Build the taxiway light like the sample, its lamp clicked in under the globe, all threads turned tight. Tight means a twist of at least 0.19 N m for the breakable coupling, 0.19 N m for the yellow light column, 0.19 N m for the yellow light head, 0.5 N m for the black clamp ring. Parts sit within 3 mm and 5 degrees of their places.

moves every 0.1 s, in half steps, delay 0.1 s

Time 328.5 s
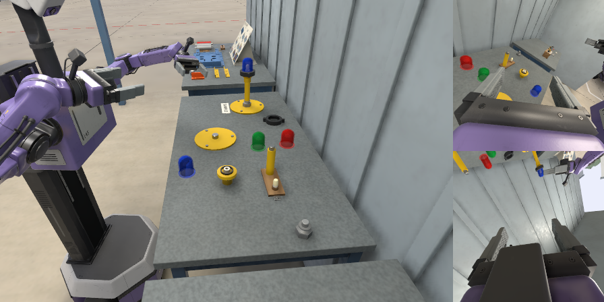C534 R434558425563512577427475564094e349599336 L465586526544520413415478452094e364595604

hold
R500494500 L500494500
R500482500e500482500 L500482500e500482500
R500462500e500464500 L500462500e500464500
R500444500e500446500 L500444500e500448500
R498436499e502438499 L498434499e502442501
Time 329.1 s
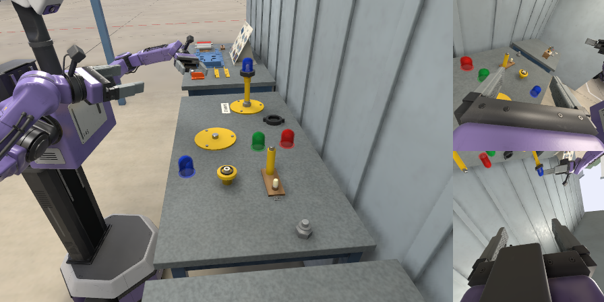C534 R434555425563512577427475564094e349596336 L465584526544520413415478452094e364592604

R500436500e502440499 L498438499e502444501
R500444500e502446501 L500444500e500446500
R500450500e500450500 L500450500e500448500
R500462500e494456500 L500460500e498448499
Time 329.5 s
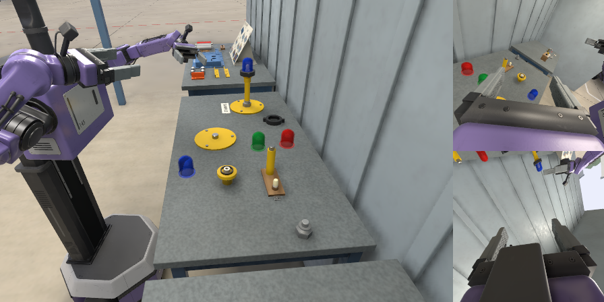C534 R434544425563512577427475564094e349586336 L464573526544520413415478452094e364583604

R500478500
L500492500
hold
hold
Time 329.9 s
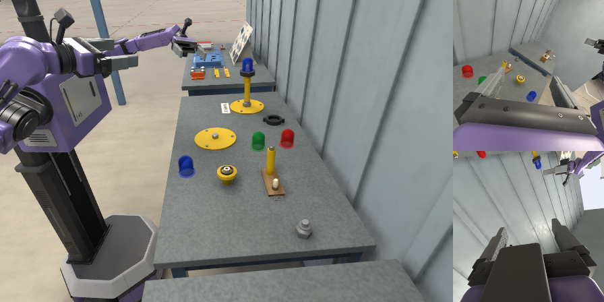C534 R434539425563512577427475564094e348580336 L464568526544520413415478452094e364576604

hold
hold
hold
B500500506
B500500517
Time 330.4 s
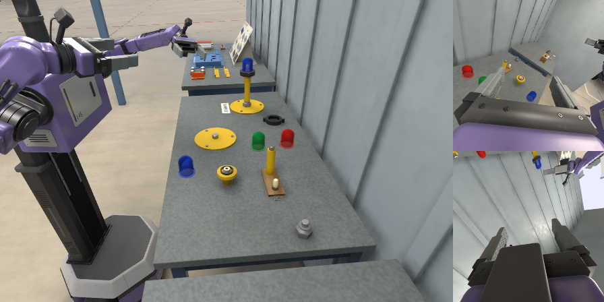C534 R434539425563512577427475564094e348580336 L465568526544520413415478452094e364576604

B500500532
L499500504 B500500544
R499498504 B500500555
B500500564
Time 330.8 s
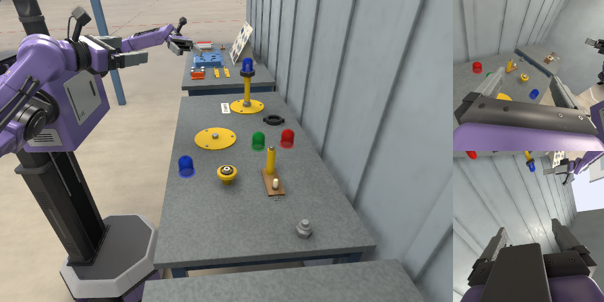C534 R438539434556512582422475557094e359580337 L459568538552520417420478444094e354576606

R499500502 L498500501 B500500572
R501500502 B500500577
L498500501 B500500581
B500500582
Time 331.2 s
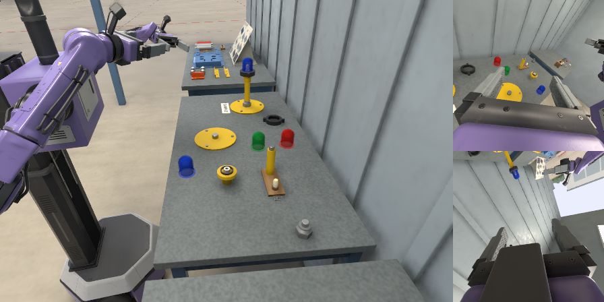C534 R443539455538512592412475539094e385580343 L442568561568520430433478429094e327576606

B500500581
B500500578
B500500573
B500500566
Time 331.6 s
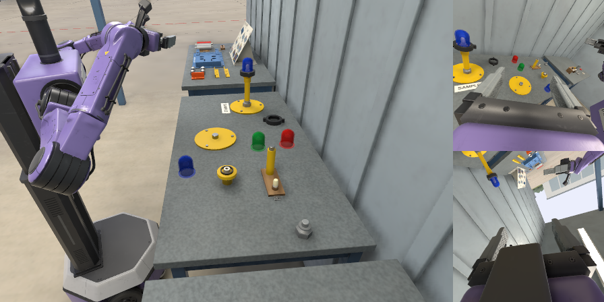C534 R444539479516512598405475518094e413580357 L419568582582520447451478416094e297576599

B500500557
R501500498 B500500546
L502498499 B500500534
R501500496 B500500521
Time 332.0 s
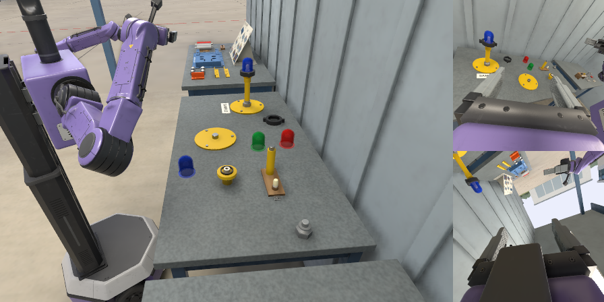C534 R442539495501512599403475504094e431580371 L401568593590520460465478409094e276576590

B501500509
R501500496 L503500497 B508500501
B520500499
B534500499
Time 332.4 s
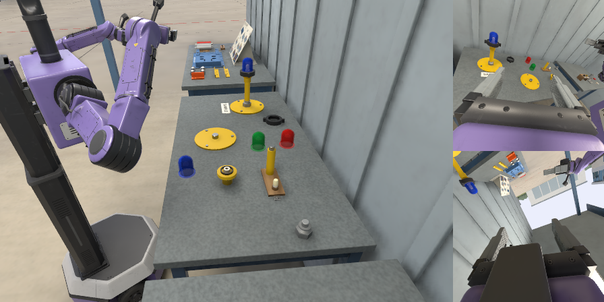C534 R442539498498512599403475501094e435580375 L399567595591520463467478408094e272576588

B546500500
B556500500
B563500500
B566500500
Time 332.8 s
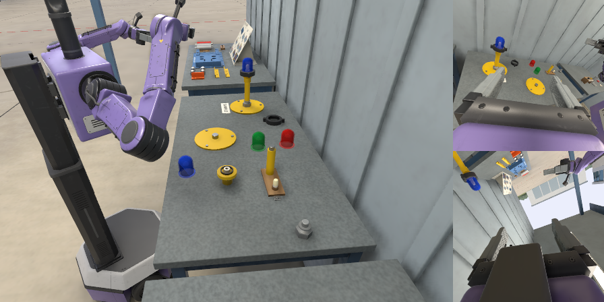C534 R458539510498512599403475501094e449580385 L416568607591520463467478408094e286576599

L502500501 B567500500
B564500500
B558500500
B548500500
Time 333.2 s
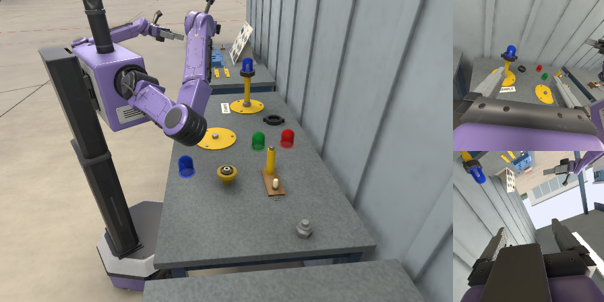C534 R480539526498512599403475501094e470580401 L438568623590520463467478408094e308576615

B537500500
R493496494 B524500500
B511500499
B502500495
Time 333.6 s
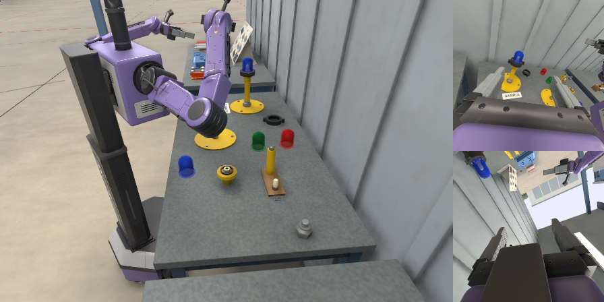C534 R491539535498512599403475501094e483580411 L449568632590520462467478408094e321576625

B499500485
B500500473
L504500499 B500500460
R506502500 B500500450
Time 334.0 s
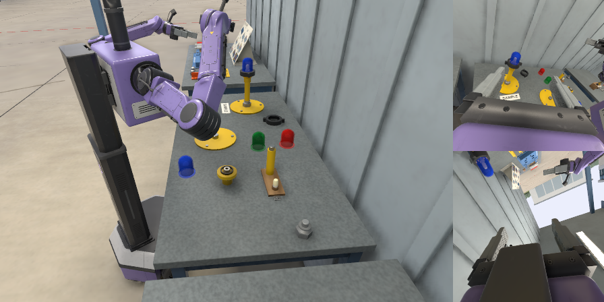C534 R491539529503512599403475506094e480580408 L454568628589520458462478410094e325576627

B500500441
B500500434
B500500427
R501500498 L502500499 B500500421
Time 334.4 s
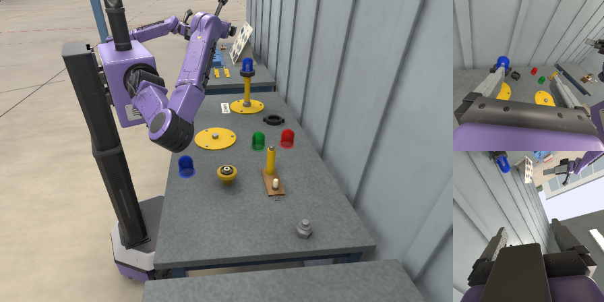C534 R494539511520512597406475522094e463581395 L474568615580520444448478418094e345576636

B500500418
B500500416
B500500415
B500500416
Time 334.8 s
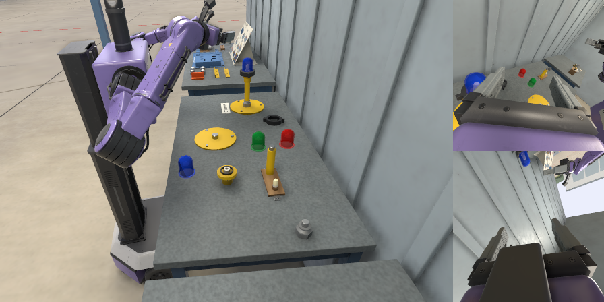C534 R492539487542512590414475544094e435581381 L497568592565520427430478432094e376576643

B500500419
B500500424
B500500430
B500500438
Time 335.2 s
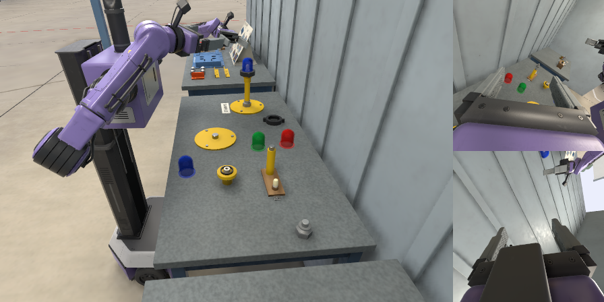C534 R484539464561512578426475562094e405581374 L513568566547520414417478450094e407576642

L498500501 B500500447
R499500502 B500500457
L499500504 B500500468
B500500479
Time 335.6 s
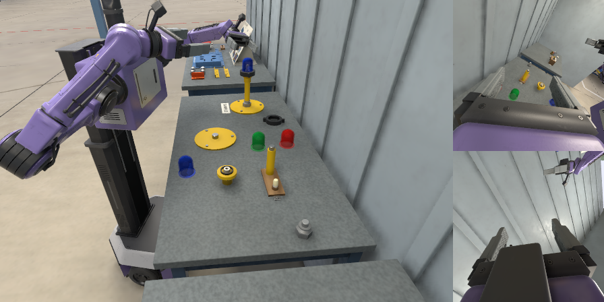C534 R477539451572512569435475572094e383581373 L520568547534520408410478462094e428576638

R501500502
R501500504 L499500504
hold
L499500502
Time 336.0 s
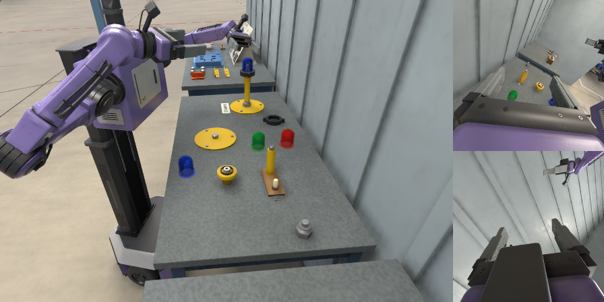C534 R475539449574512567437475574094e378581373 L521568544531520407409478464094e433576636

hold
hold
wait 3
R502498499
R510496492499504498500
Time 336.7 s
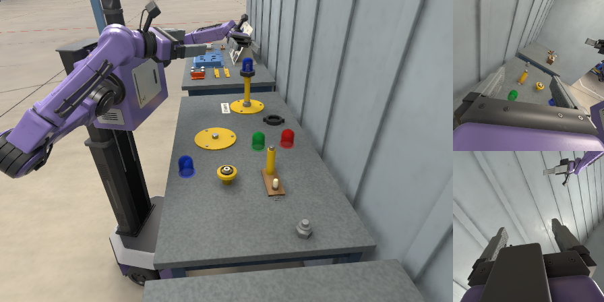C534 R475539449573512567437475574094e378580373 L521568545532520407409478464094e432576636

R523492481498508493500
R537488470495514486500
R550482459492520481500
R561474448490524477500
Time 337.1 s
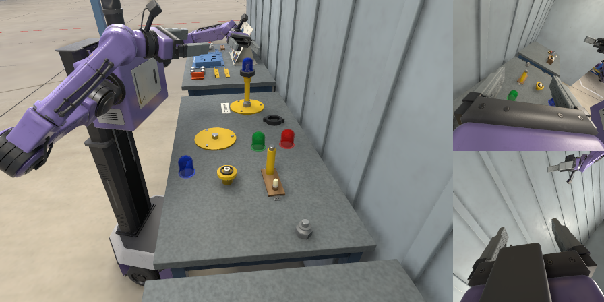C534 R479538447576510564439478576094e379580373 L520568545532520407409478464094e432576636

R572468438487528472500
R578464431482530466500
R581460426477532461500
R582454424472532456500
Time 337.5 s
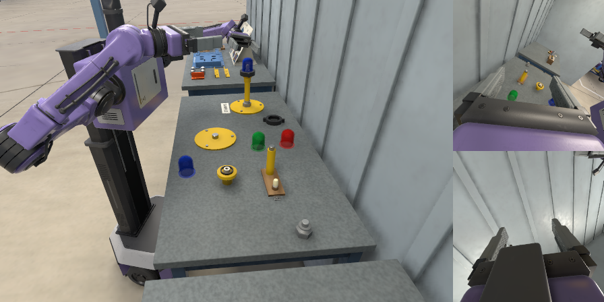C534 R490533437586502551449494586094e381576372 L520568545532520407409478464094e432576636

R581452426467532452500
R577454433459528450500
R574458445451524450500
R570468460443520450500
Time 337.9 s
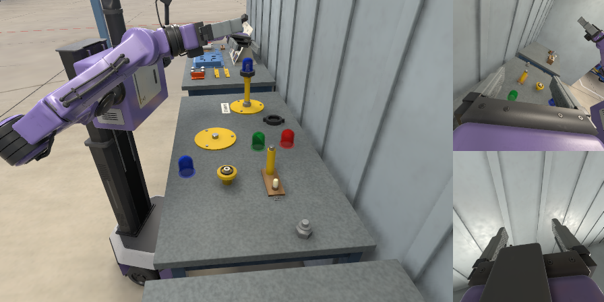C534 R504525424592486535468522592094e386571372 L520568545532520407409478464094e432576636

R567482480436514450500
R565504498429506455500
R564528517421500461500
R563556529413494467500e554482506
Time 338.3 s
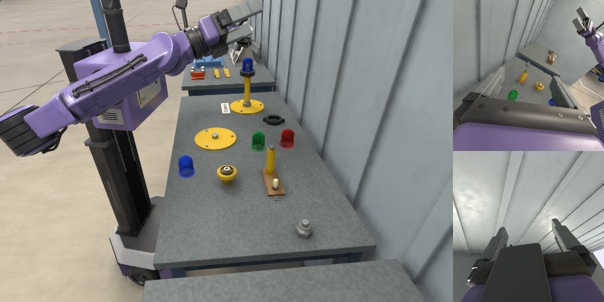C534 R517521420589472535488561578094e394565372 L520568545532520407409478464094e432576636

R563588537407488476500e558482509
R562622539405484485500e560492509
R561654535402482495500e559492511
R558678521400482505500e560494514
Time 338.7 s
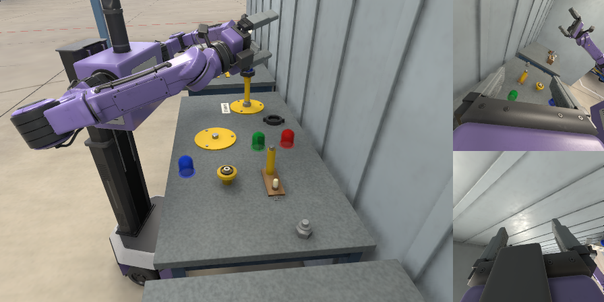C534 R528534425582482554498594535094e403563374 L520568545532520407409478464094e432576636

R553696503398482513500e558496515
R544708481398484519500e556498517
R536710456401486524500e555500519
R527704435404490529500e553506518
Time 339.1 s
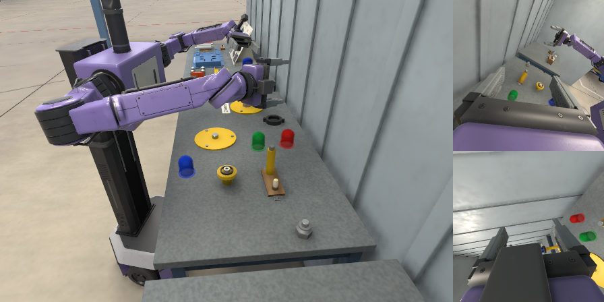C534 R537567427575522562492596475094e414562376 L521568545532520407409478464094e432576636

R520690416407494532500e551512517
R513670404411496531500e547510518
R505648394418498530500e541508519
R501624393425500528500e539512518
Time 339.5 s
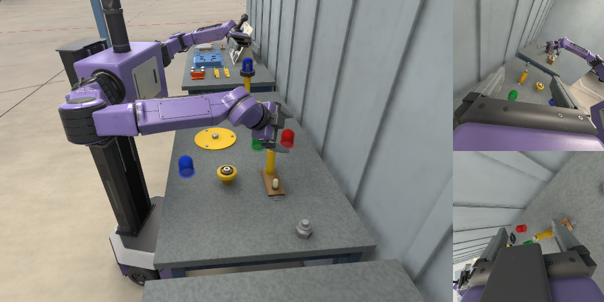C534 R541601414564565541480566427094e423564379 L521568545532520407409478464094e432576636

R498600396431502526500e535512517
R496578406439504521500e529508516
R495558416448504517500e526510513
R493540430457504514500e518510509
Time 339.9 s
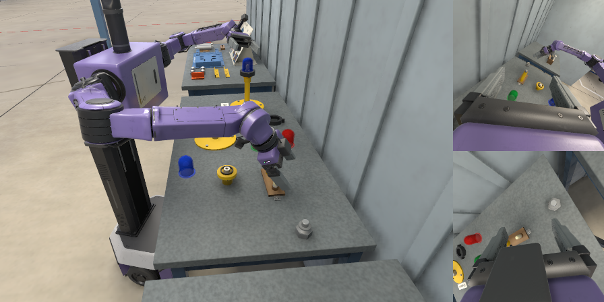C534 R541621396552585508473526407094e429566382 L521568545532520407409478464094e432576636

R496528445466502510500
R497518462478502507500
R497510479486502505500
hold
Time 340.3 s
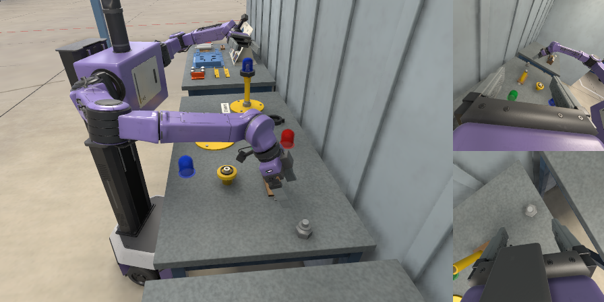C534 R540627385545588488470503405094e432567383 L521568545532520407409478464094e432576636

hold
hold
R496494501501500498474
R493494502
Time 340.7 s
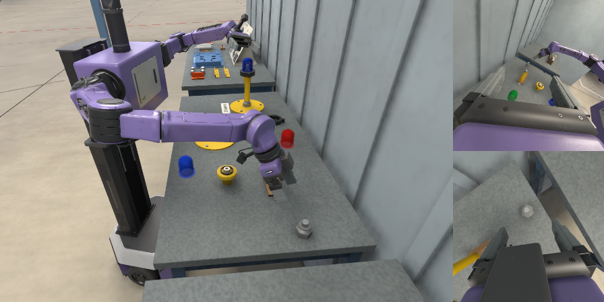C534 R540627384544588485469500405094e433567384 L521568545532520407409478464094e432576636

R493516502
R499544502
R509566496
R520568495e524534512
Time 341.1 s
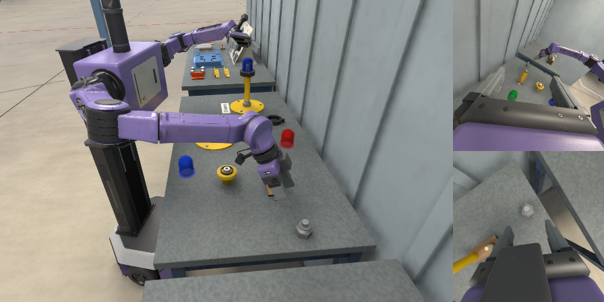C534 R539630385545588486469500405068e432568383 L520568545532520407409478464094e432576636

R520550493e524530512
R514532495e514522508
Re509506504
hold
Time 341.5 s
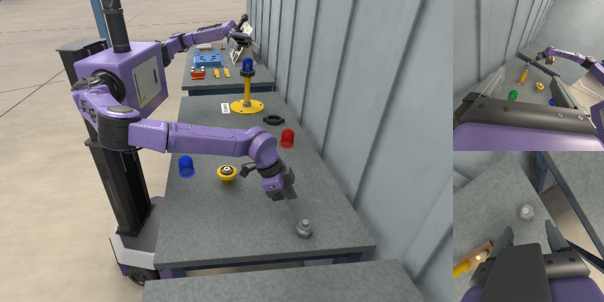C534 R542639383545588486469500405068e436572385 L521568545532520407409478464094e432576636

hold
hold
hold
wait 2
R506512500
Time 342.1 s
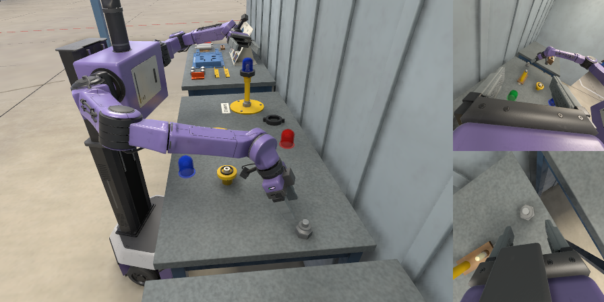C534 R542640383545588486469500405068e436572385 L521568545532520407409478464094e432575636

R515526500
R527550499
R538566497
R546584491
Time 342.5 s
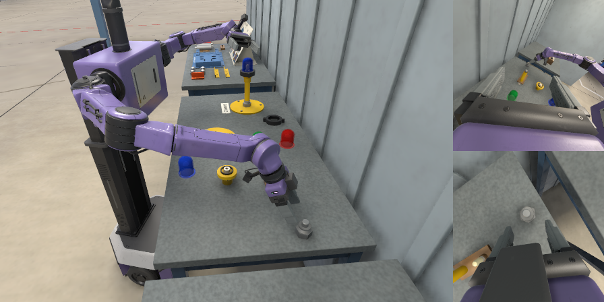C534 R545645383545588486469500405068e439574387 L520568545532520407409478464094e432575636

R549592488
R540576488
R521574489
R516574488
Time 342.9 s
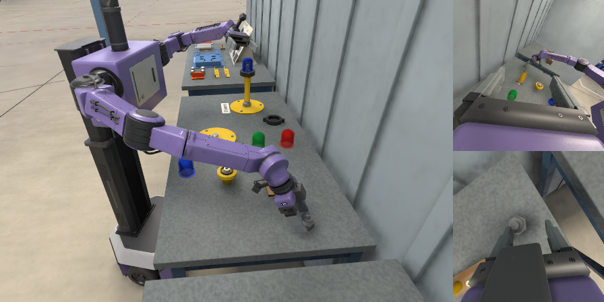C534 R552652383548587487470503405068e447581395 L518567546532519407409479464094e432575636

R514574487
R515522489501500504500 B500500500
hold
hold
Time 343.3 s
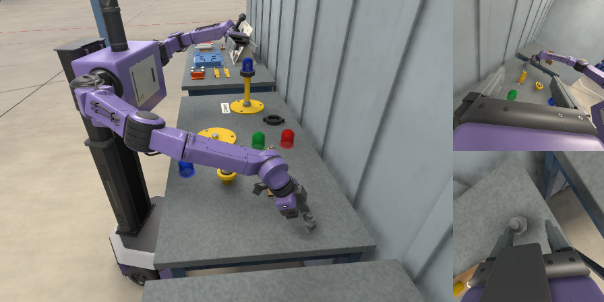C534 R554653383551585490471507405069e447583396 L519567546532520407409478464094e432575636

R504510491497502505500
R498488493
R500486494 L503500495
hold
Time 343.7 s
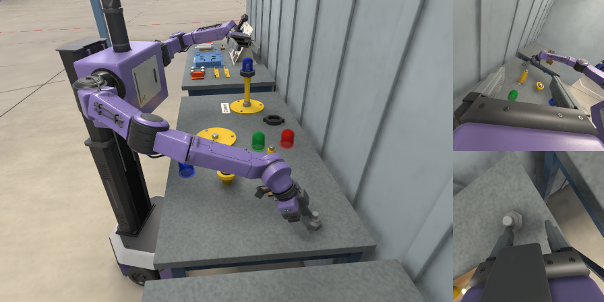C534 R554656381549586490470505405068e447583396 L521568545532520407409478464094e432576636

hold
R493490502
R489484501
R482468504
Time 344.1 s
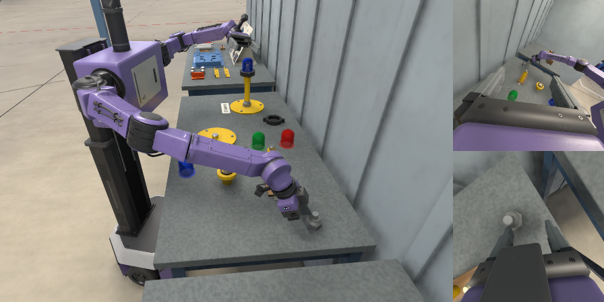C534 R554654382549587488470504405068e447582396 L521568545532520407409478464094e432575636

R480458511500504500500
R490452530495512497500
R503460550491520496500e507468504
R513470555489520495500e516474517
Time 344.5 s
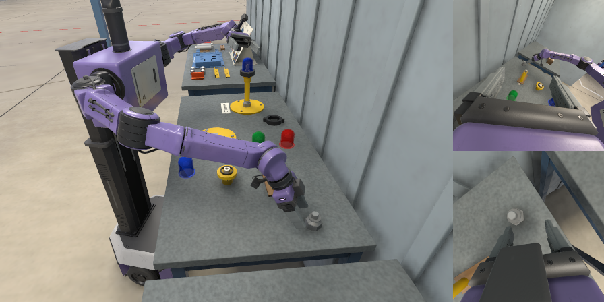C534 R551647384549586485466503406068e444576392 L520568544532520407409478464094e432575636

R514482543491516496500
R507490520495510497500
R504496509
R500498500
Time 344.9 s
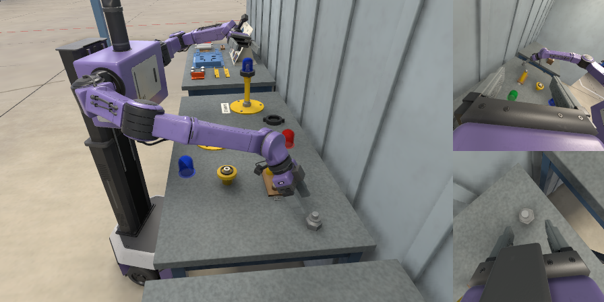C534 R553644391549584476458499409068e446573394 L521568545532520407409478464094e432575636

hold
hold
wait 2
R504508501
R510520501
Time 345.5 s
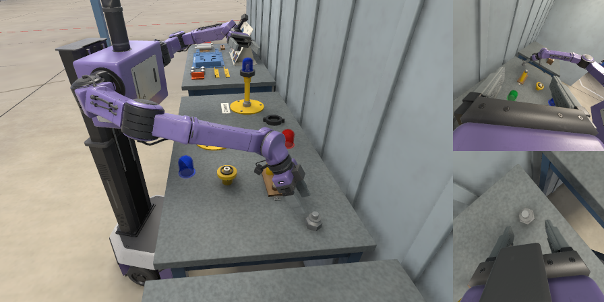C534 R553644391549584476457500410068e447572395 L521568545532520407409478464094e432575636

R521542499500498500500
R532560496
R542574488
R545576485
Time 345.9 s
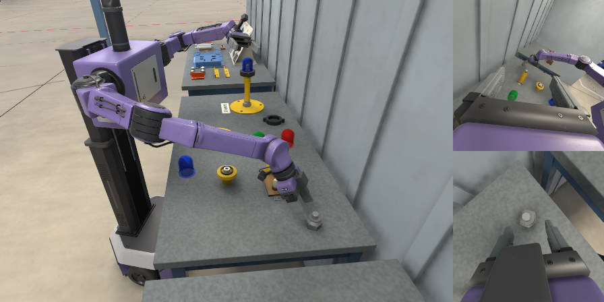C534 R557651391549584477458500409068e450576398 L520568545532520407409478464094e432575636

R535560486
R521538491500500500500
hold
R503504497
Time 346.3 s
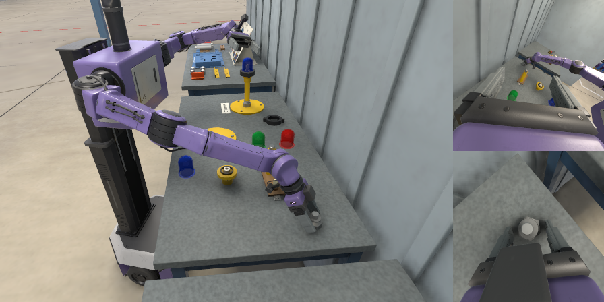C534 R563661389549584477458500409068e456587410 L521568545532520407409478464094e432575636

hold
hold
hold
R500500500500500500460
R500500500500500500460
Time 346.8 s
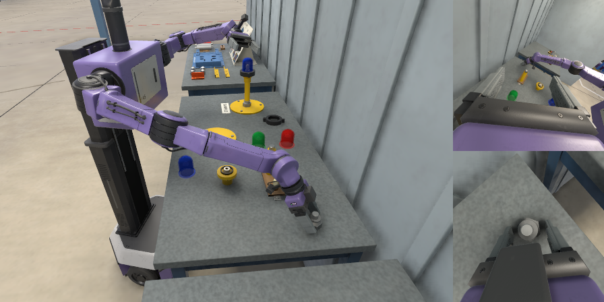C534 R563661388549584477458500409068e457588411 L521568545532520407409478464094e432575636

R500500500500500500460
R500500500500500500490
R500500500500500500490
R500500500500500500490
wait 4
R500494500
R498482501
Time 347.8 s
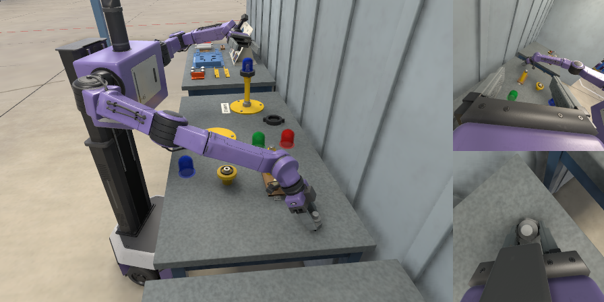C534 R563661388549584477458500409043e457588411 L521568545532520407409478464094e432575636

R495458503500496500500
R487432511501490502500e478452449
R468414529501482504500e461438426
R446408550500478506500
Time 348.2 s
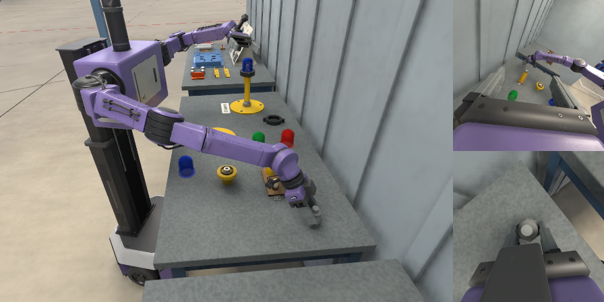C534 R562654390549584479461499408043e455584407 L521568545532520407409478464094e432575636

R424416569500474506500
R412428583502474509500
R408444592502472509500
R408454598502472509500e444462454
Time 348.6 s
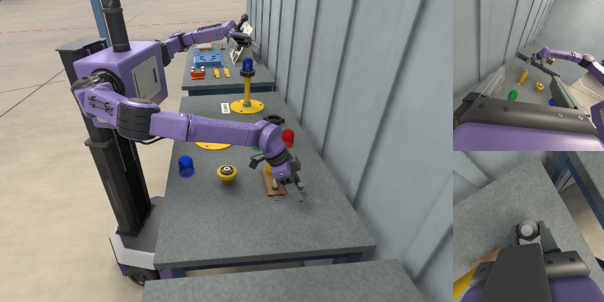C534 R550640401549586486475498403043e445571393 L521568545531520407409478464094e432575636

R409466602502472507500e450474462
R410470607503472505500e458480470
R412476609501472504500e466480479
R413480612501472504500e473482485
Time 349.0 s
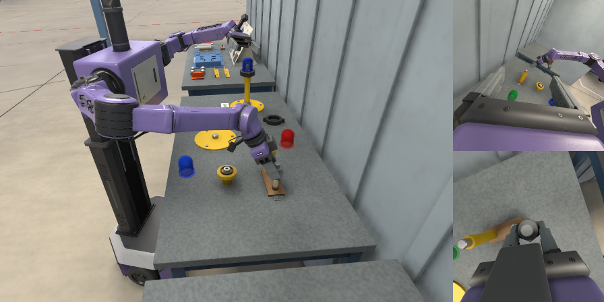C534 R534633419548588495492499400043e436565386 L521568544531520407409478464094e432575636

R414484614501472504500e484486492
R416488617501472504500
R420490618501472502500
R421494620501472502500
